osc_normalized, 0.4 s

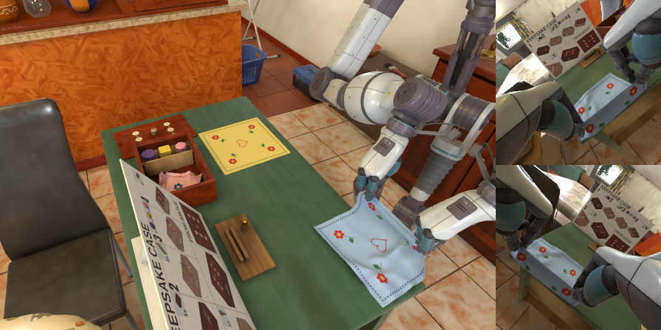R 474 110 100, -8 -1 -100, 100 -4 -8, 0, tips 21 50 154, 25 67 156, 9 56 79. L 506 284 96, -8 1 -100, -95 31 8, 0, tips 20 -47 155, 25 -65 155, 9 -56 78. Base. Camera 1061 368 695, -44 -60 -67, -81 59 0

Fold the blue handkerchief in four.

[0.481, -0.090, -0.087, 0.017, 0.324, -0.008, 1.00, 0.000, 0.000, 0.000, 0.000, 0.000, 0.000, 0.000, 0.000, 0.000, 0.471, -0.096, -0.081, 0.103, 0.323, -0.001, 0.99, 0.000, 0.000, 0.000, 0.000, 0.000, 0.000, 0.000, 0.000, 0.000, 0.000, 0.000, 0.000]
